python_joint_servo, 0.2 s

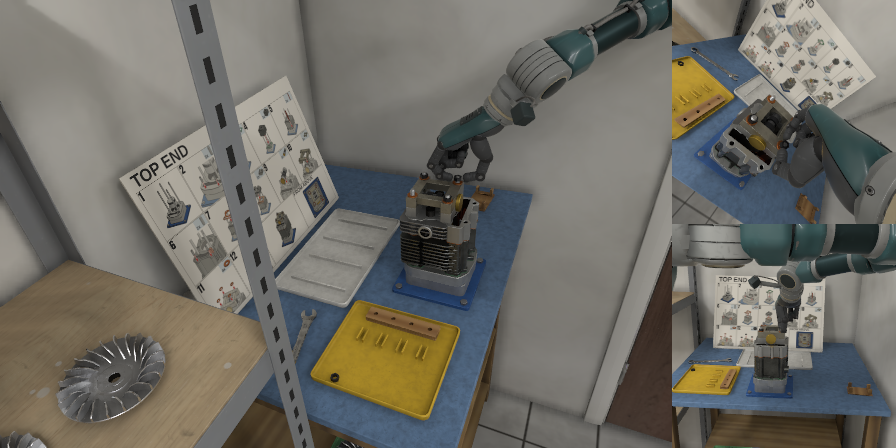R joints 91 78 -109 126 46 -49 56, 472 -249 1004, 3 -1 -100, 99 15 3, 7, tips 17 31 106, 18 62 108, 7 44 68, -10 41 61, -22 41 54. Torso joints 787. Base. Camera 307 493 1443, 41 -72 -57, -90 -43 -10
arm.servo_j([1.582, 1.368, -1.898, 2.200, 0.805, -0.862, 0.982])
arm.gripper.move(0.007)
arm.move_thumb(0.017, 0.031, 0.106)
arm.move_index(0.018, 0.062, 0.108)
arm.move_middle(0.007, 0.044, 0.068)
arm.move_ring(-0.010, 0.041, 0.061)
arm.move_little(-0.022, 0.041, 0.054)
torso.move(0.787)
base.move(0.000, 0.000, 0.000)

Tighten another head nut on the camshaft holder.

arm.servo_j([1.609, 1.404, -1.913, 2.118, 1.115, -0.671, 0.458])
arm.move_thumb(0.017, 0.032, 0.106)
arm.move_index(0.017, 0.063, 0.108)
arm.move_middle(0.006, 0.044, 0.073)
arm.move_ring(-0.010, 0.041, 0.063)
arm.move_little(-0.021, 0.039, 0.057)
